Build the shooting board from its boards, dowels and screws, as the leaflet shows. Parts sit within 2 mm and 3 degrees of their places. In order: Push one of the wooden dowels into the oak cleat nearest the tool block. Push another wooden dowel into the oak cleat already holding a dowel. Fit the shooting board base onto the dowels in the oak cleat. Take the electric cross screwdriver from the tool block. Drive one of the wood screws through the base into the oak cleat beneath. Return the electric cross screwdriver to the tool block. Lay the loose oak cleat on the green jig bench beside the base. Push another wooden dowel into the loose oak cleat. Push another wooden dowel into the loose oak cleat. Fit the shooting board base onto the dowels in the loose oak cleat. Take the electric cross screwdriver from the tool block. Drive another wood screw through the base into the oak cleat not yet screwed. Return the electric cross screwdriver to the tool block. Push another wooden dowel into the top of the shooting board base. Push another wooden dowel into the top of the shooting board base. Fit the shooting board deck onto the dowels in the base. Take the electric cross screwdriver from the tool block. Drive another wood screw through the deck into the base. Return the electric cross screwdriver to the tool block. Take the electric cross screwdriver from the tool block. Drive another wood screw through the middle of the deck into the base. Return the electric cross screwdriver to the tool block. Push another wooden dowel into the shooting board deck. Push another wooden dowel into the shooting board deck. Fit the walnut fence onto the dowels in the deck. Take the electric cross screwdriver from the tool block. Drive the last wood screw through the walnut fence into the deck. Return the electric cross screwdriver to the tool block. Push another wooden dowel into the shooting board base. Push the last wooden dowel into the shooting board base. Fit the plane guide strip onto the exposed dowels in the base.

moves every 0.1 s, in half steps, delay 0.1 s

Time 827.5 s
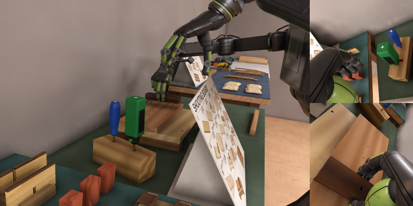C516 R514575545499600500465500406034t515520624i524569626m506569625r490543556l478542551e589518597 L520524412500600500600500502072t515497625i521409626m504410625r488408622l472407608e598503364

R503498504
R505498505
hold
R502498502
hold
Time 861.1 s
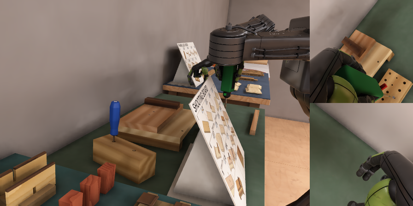C516 R560569606500600500408500539047t515516624i524577625m506578625r490540567l479539560e654505625 L573544513501600498575498434035t516479624i520429625m504429625r488430622l472434609e548511435

L504524497
L502516498
L502512498
L502508498
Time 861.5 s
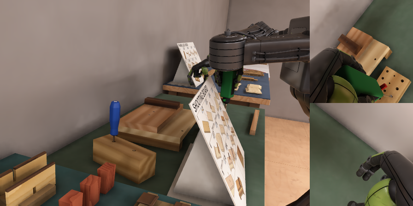C516 R560569606500600500408500539047t515516624i524577625m506578625r490540567l479539560e654505625 L573550513502600498575497434035t515479624i520429625m504429625r488430622l472434609e549514435

L502506498
L502504498
L502504498
L500502498
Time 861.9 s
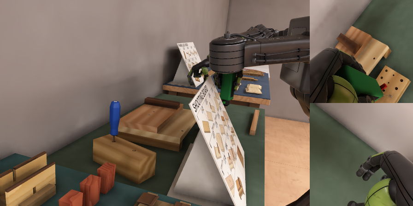C516 R560569606500600500408500539047t515516624i524577625m506578625r490540567l479539560e654505625 L573552513501600498575498434035t515479624i520429625m504429625r488430622l472434609e549516434

L497504496
L497504496
L499504496
L501506496
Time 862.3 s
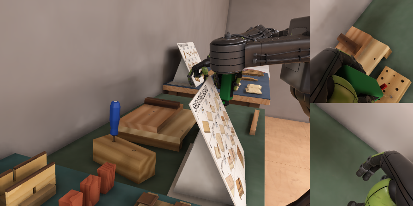C516 R560569606500600500408500539047t515516624i524577625m506578625r490540567l479539560e654505625 L573552513501600498575498434035t515479624i520429625m504429625r488430622l472434609e549516434

L504508497
L506506497
L503504495
L503496495
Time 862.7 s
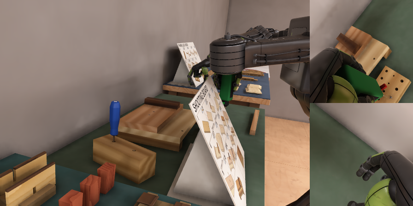C516 R560569606500600500408500539047t515516624i524577625m506578625r490540567l479539560e654505625 L573553513501600498575498434035t515479624i520429625m504430625r488430622l472434609e549516434

L501484496
L502468498
L502456498
L504452497
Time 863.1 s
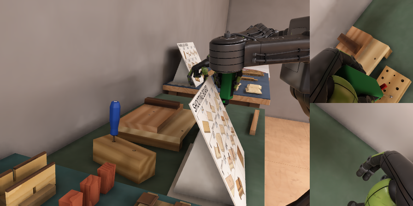C516 R560569606500600500408500539047t515516624i524577625m506578625r490540567l479539560e653505625 L573550513502600498575497434035t515479624i520429625m504429625r488430622l472434609e549515434

L502454498e495468505
L502458498e497468507
L502466498e500478508
L502478498e498486502
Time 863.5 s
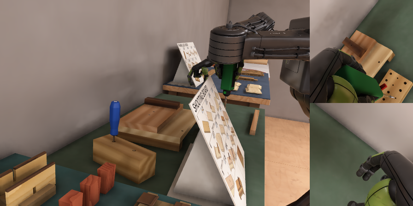C516 R560569606500600500408500539047t515516624i524577625m506578625r490540567l479539560e654505625 L573540513502600498575498434035t515479624i520429625m504429625r488430622l472434609e548508436

L502492498
hold
hold
L493484503
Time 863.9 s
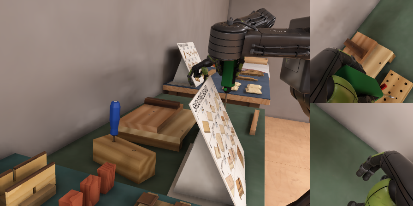C516 R560569606500600500408500539047t515516624i524577625m506578625r490540567l479539560e654505625 L573539513502600498575498434035t515479624i520429625m504429625r488430622l472434609e548507436

L478470512
L450458528
L429452542500498500500
L416448551
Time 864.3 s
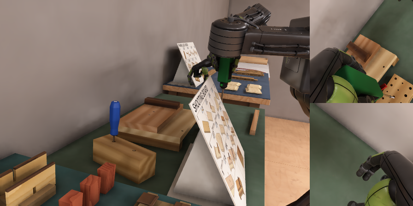C516 R560569606500600500408500539047t515516624i524577625m506578625r490540567l479539560e654505625 L568534517502600498575497434035t515479624i520429625m504429625r488430622l472434609e548504436

L416448551
L416448551500498502500
L414454551
L413472554502498502500
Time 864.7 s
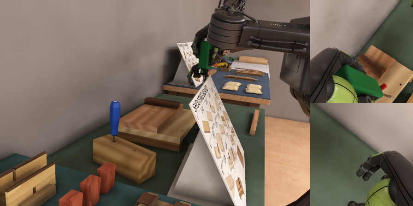C516 R560569606500600500408500539047t515516624i524577625m506578625r490540567l479539560e654505625 L549524528502600497576496435035t515479624i520429625m504429625r488430622l472434609e548499442

L407490557
L407502557500498502500e510492551
L409504554e513490557
L416504551500498502500e516484562
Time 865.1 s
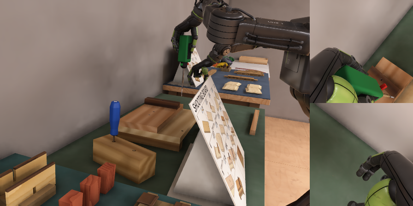C516 R560569606500600500408500539047t515516624i524577625m506578625r490540567l479539560e654506625 L526522541503600497577496436035t515479624i520429625m504429625r488430622l472434609e550496455

L427506545502498502500e519470555
L452514528e515470534
L478518510e507484515
L496512501e502496508
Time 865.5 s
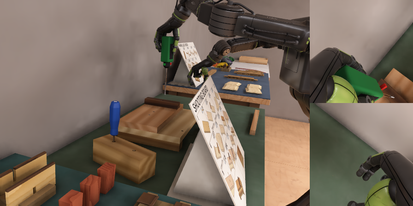C516 R560569607500600500408500539047t515516624i524577625m506578625r490540567l479539560e654505625 L513525550503600497577496436035t515479624i520429625m504429625r488430622l472434609e553491463

Le501502504
hold
hold
hold
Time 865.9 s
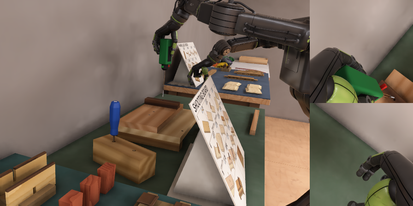C516 R560569606500600500408500539047t515516624i524577625m506578625r490540567l479539560e654505625 L512526550502600498577497436035t515479624i520429625m504429625r488430622l472434609e553491462

hold
L504494497i500527491
hold
hold
L504496497
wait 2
L501496496
L500500492e500490502
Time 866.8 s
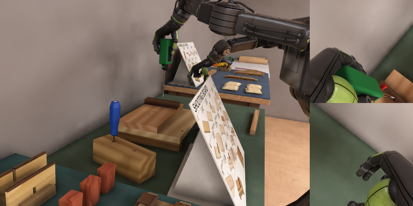C516 R560569606500600500408500539047t515516624i524577625m506578625r490540567l479539560e654505625 L513526550502600498577497436035t515479624i520429625m504429625r488430622l472434609e553491462

L500502488e499488496
L500502488e499492494
L502504491e500498498
L503506493e500500500
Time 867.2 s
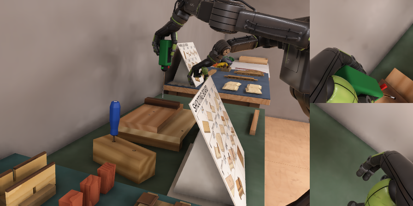C516 R560569606500600500408500539047t515516624i524577625m506578625r490540567l479539560e654505625 L512527548502600498577497436035t515479624i520429625m504429625r488430622l472434609e552490461

L501506496
L502506498
L504508497
L504508497
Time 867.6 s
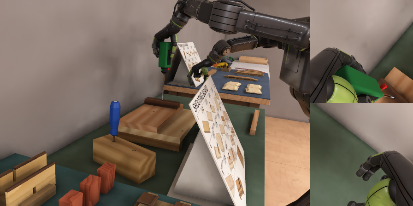C516 R560569606500600500408500539047t515516624i524577625m506578625r490540567l479539560e654505625 L512530548502600498577497436035t515479624i520429625m504429625r488430622l472434609e552490460

L501506496
L503506495
L504506497
L502506498
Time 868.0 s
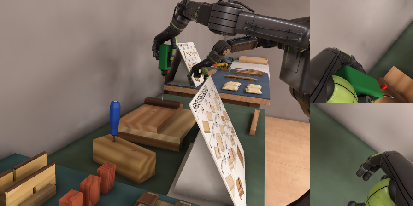C516 R560569606500600500408500539047t515516624i524577625m506578625r490540567l479539560e654505625 L512532548502600498577497436035t515479624i520429625m504429625r488430622l472434609e552492459

L502506498
L504506497
L504506497
L501506496
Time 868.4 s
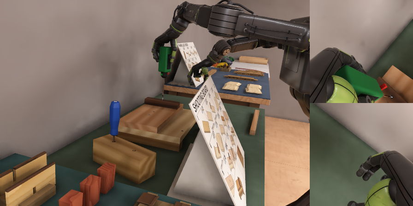C516 R560569606500600500408500539047t515516624i524577625m506578625r490540567l479539560e654505625 L512534548502600498577497436035t515479624i520429625m504429625r488430622l472434609e552493459

L501506496
L503506495
L504504497
L502496498
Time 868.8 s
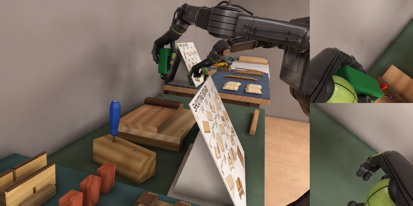C516 R560569606500600500408500539047t515516624i524577625m506578625r490540567l479539560e654505625 L512536548502600498577498436035t515479624i520429625m504429625r488430622l472434609e551494459

hold
hold
hold
hold
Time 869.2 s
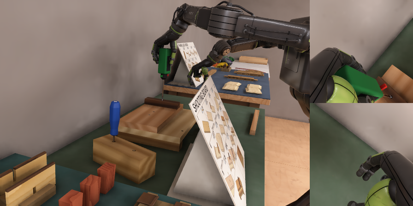C516 R560569607500600500408500539047t515516624i524577625m506578625r490540567l479539560e654505625 L512536548502600498577497436035t515479624i520429625m504429625r488430622l472434609e551494459

hold
L503502495
L503508495
L503514495498498498500
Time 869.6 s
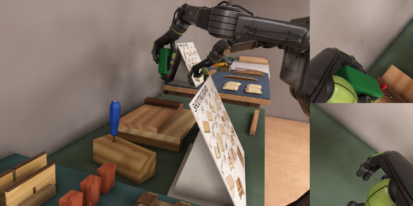C516 R560569606500600500408500539047t515516624i524577625m506578625r490540567l479539560e654505625 L512536548502600498577498436035t515479624i520429625m504429625r488430622l472434609e551494459

L503520495
L503524495
L503526495
Lt506450476i500528490m501514496r500507498
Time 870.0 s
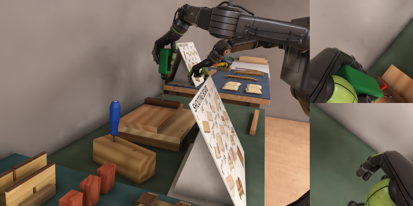C516 R561569606500600500408500539047t515516624i524577625m506578625r490540567l479539560e654505625 L512536548502600498578498437035t515479624i520429625m504430624r488431622l472434609e551495460

L501528496497502496500
hold
L501528494
L503528493
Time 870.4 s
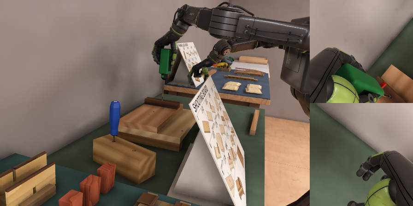C516 R561569606500600500408500539047t515516624i524577625m506578625r490540567l479539560e653505625 L512537548502600498577497437034t522478624i520428625m504430624r487433621l472434609e551495460

L503530493
hold
L503530493
L503530493
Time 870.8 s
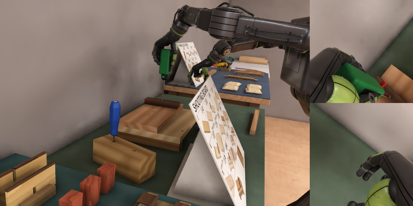C516 R561569606500600500408500539047t515516624i524577625m506578625r490540567l479539560e653505625 L512537548502600498578498437034t524478624i519427625m504431624r487434620l472434609e551495460

L503532493
hold
L503532493
hold
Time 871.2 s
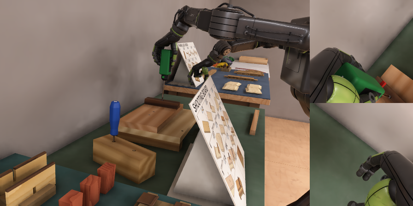C516 R561569606500600500408500539047t515516624i524577625m506578625r490540567l479539560e653505625 L512538549501600499578498437033t525478624i519427625m504431624r487435620l472434609e551496460

L502532491
L502534491
L503534493
L503534493t496453477r501503500
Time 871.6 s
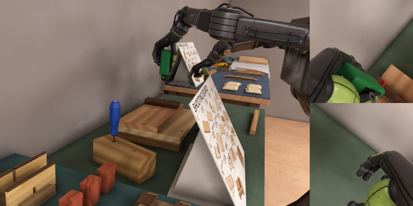C516 R561569606500600500408500539047t515516624i524577625m506578625r490540567l479539560e653505625 L512538548501600499578498437033t526477624i519427625m504431624r487436620l472434609e551496459

L503536493
hold
L503536493r500503500
L502536491
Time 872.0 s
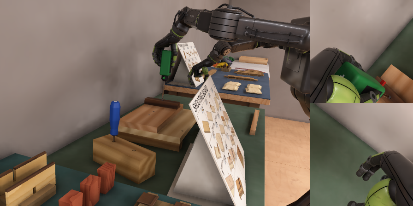C516 R561569606500600500408500539047t515516624i524577625m506578625r490540567l479539560e653505625 L512539549501600499578499437032t529477623i519427625m504432624r488438620l472434609e551496459

L502536491r500503499
hold
hold
hold
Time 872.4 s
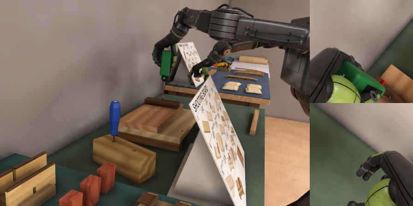C516 R561569606500600500408500539047t515516624i524577625m506578625r490540567l479539560e653505625 L512539548501600499578499437031t531476623i518427625m504433624r488439620l472434609e551496459

hold
L505532493495502495500
L505532493
hold
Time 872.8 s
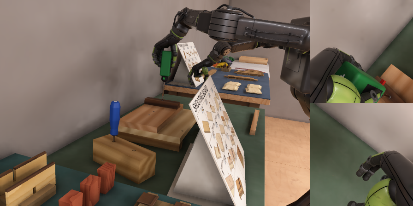C516 R561569606500600500408500539047t515516624i524577625m506578625r490540567l479539560e653505625 L512539548501600499578498437031t531476623i518427625m504433624r488439620l472434609e551497459

hold
hold
hold
hold
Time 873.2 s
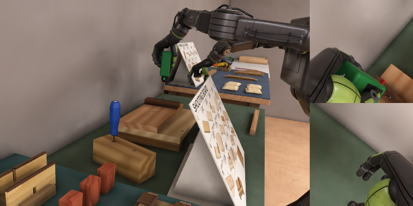C516 R561569606500600500408500539047t515516624i524577625m506578625r490540567l479539560e653505625 L512540548501600499578498438031t532475623i518426625m504433624r488439620l472434609e551497459

hold
hold
hold
hold
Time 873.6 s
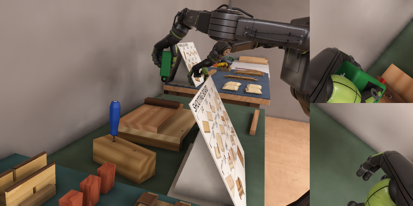C516 R560569606500600500408500539047t515516624i524577625m506578625r490540567l479539560e653505625 L512540548501600499579499438029t534474622i517426625m504433624r488440619l472434609e551497459

hold
hold
L505506495497504494500t488462484i503528492m501509497r500501501
L502484489t486469489i503524494m501507498r500500501
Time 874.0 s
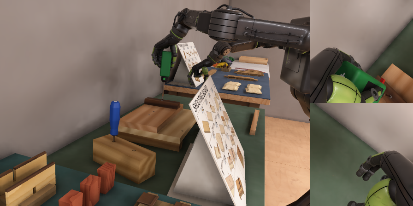C516 R561569606500600500408500539047t515516624i524577625m506578625r490540567l479539560e653505625 L512540548501600498579498438030t534474622i517426625m504433624r488440619l472434609e551497459

L492466459499504496500t487474492i503521496m501506499r500499501
L484456419502504498500t490476493i501518497m500505499r500499500e486478429
L480466386502504500500t495477493i500515497r500503499
L480486374500504500500t498478494i500514497m500506498r500505498
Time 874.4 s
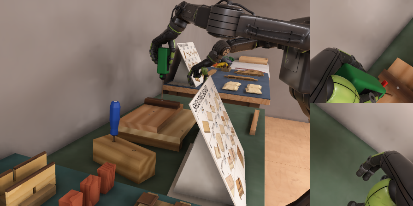C516 R560569607500600500408500539047t515516624i524577625m506578625r490540567l479539560e654505625 L509534537502600498577497437035t525478624i520426626m504430625r488434622l472434609e550494451

L477500370500504498500t500479494i500513497
L476502374500504498500t500480495i500512497m500505498e508510393
L476502376500504498500t500481495
L478500376500504500500i500512498
